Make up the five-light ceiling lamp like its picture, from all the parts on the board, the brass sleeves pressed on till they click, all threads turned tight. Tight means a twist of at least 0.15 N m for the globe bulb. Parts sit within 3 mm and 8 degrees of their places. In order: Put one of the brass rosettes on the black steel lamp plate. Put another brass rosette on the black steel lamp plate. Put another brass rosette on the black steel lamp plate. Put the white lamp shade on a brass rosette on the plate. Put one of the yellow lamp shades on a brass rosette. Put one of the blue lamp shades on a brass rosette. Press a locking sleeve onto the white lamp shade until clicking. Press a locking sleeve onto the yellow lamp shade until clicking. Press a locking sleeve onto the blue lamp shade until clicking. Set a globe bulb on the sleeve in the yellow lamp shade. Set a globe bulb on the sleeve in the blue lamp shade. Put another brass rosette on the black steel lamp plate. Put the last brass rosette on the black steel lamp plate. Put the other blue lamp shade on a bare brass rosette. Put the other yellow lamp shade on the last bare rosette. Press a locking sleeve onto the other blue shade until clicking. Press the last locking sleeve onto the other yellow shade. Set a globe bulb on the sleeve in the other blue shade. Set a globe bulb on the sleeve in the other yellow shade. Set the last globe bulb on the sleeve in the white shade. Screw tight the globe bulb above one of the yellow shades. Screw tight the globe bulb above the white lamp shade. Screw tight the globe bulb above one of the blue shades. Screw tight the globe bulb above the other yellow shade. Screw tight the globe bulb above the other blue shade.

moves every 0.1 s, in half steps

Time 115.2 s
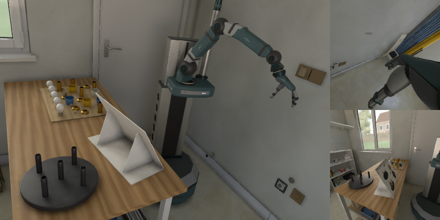C527 R680613556501600500575500434096t515488623i521606624m504606625e591539628

R498502496 B509500468
B511499461
B514499454
R498500498 B516499447
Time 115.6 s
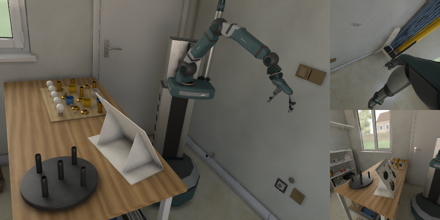C527 R667613538501600500567500426096t515488623i521606624m504606625e587539619

B518499441
B519499436
B521498431
B522498426
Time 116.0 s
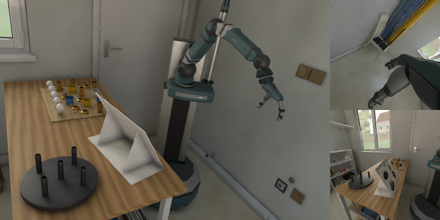C527 R641613511500600500552500414096t515488623i521606624m504606625e578539606

R498500498 B523498423
B524498421
B525498419
B526498417
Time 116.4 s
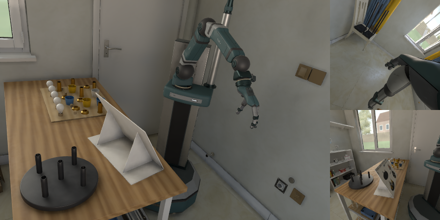C527 R602613485500600500530500405096t515488623i521606624m504606625e563539593

B525498416
B525498417
R498498502 B525498417
B524498420
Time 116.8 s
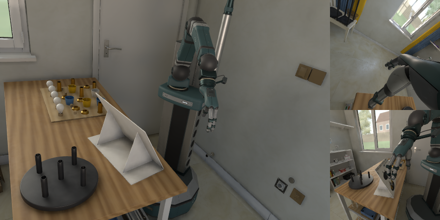C527 R556613468501600500505500400096t515488623i521606624m504606625e545539582

B524498421
B523498426
B521498429
B520498433
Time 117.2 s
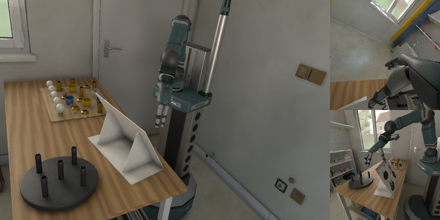C527 R512613463501600500482500402096t515488623i521606624m504606625e527539577

B518498440
R500500502 B516498446
R502500500 B514499452
B513499458
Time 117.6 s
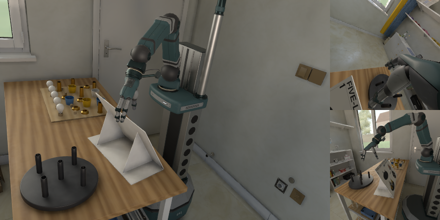C527 R479613467501600500466500406096t515488623i521606624m504606625e513539576

B511499465
B508499472
B505499481
R504498502 B503499489
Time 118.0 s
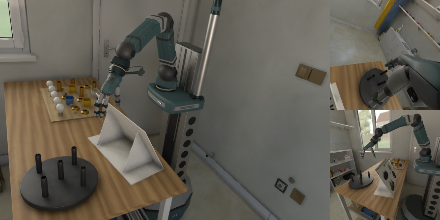C527 R463613470501600500459500409096t515488623i521606624m504606625e506539576

R504500500
hold
R500500500
hold
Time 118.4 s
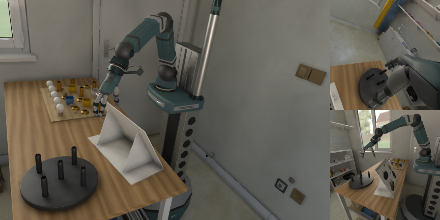C527 R463613470501600500458500409096t515488623i521606624m504606625e506539576

hold
hold
R498492508t500503501i500497501m500496500 B500500500
R493488522500502500500t500512501i500488501m500488500
R484490547500506500500m500488500
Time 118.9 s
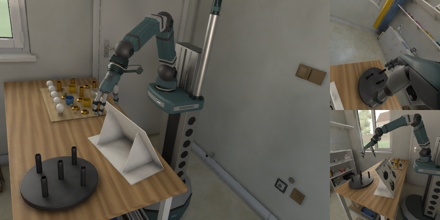C527 R462612472500600500457500410094t515492624i521601626m504602625e506538578

R474494571500510500500t500512500i500488500m500488500
R465502590500514500500t500511500i500490500m500488500
R457510600500518500500t500504500i500497500m500498500
R448520607500520500500t501519500i500488500m500494500
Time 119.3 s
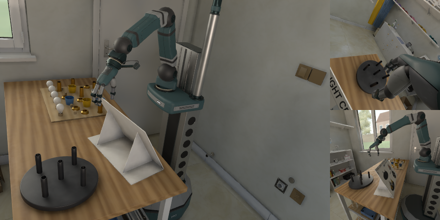C527 R455613490500600499449499414066t515506624i521587626m504588625e509533590

R442524611502522500500t500504500i500496500m500496500
R440528613502524500500
R438530615502524500500
R436532615502526500500
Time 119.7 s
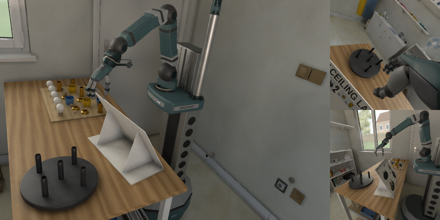C527 R443618513500600499435499424057t515511625i521583626m504584625e511531600

R434534613502528500500
R432536613502528500500
R432536613502528500500
R430536613502528500500
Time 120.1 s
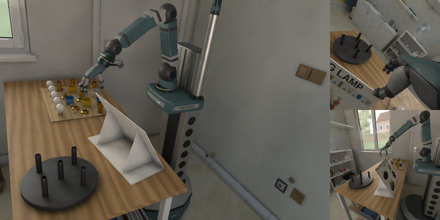C527 R430626535501600499421500439058t515510624i521583626m504584625e511530604

R430536613502528500500
R430538613502530502500
R428538612500530502500
R428538612502530502500
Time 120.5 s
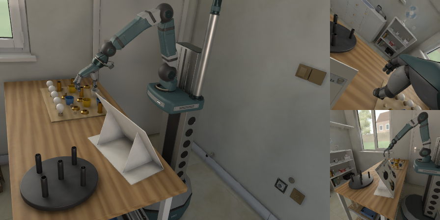C527 R416634557500600499410500457058t515510624i521583626m504584625e505531605

R428540612502528500500
R430540613502528500500
R428538612502526502500
R428538612502526502500
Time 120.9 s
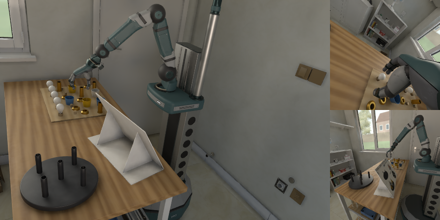C527 R402642579500600499403500476058t515510624i521583626m504584625e495534607

R428540612502526500500
R428540610502524500500
R428538610502522502500
R428536608502522502500
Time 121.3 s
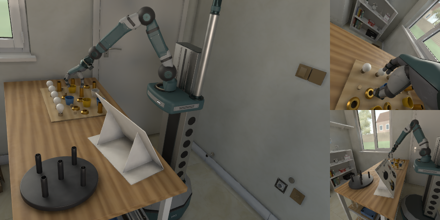C527 R387650601501600500400501494058t515510624i521583626m504584625e481539611

R428536610500522502500
R430536609500520502500
R431536605502518502500
R435534601502516502500
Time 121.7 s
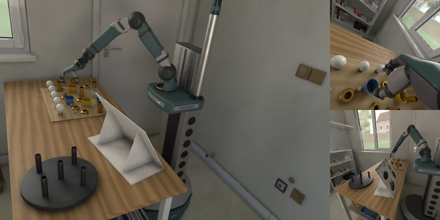C527 R372658623500600499400500509058t515510624i521583626m504584625e468549619

R439532595502514502500
R446528585502512502500
R452524574500510500500
R465522554500508500500
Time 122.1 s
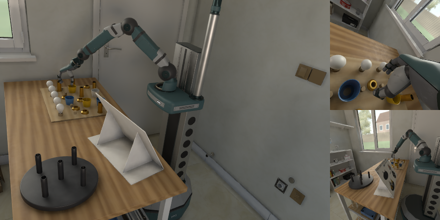C527 R360664640501600500402501518058t515510624i521583626m504584625e459559626

R480518533
R491508516502502502500
R498502506
hold
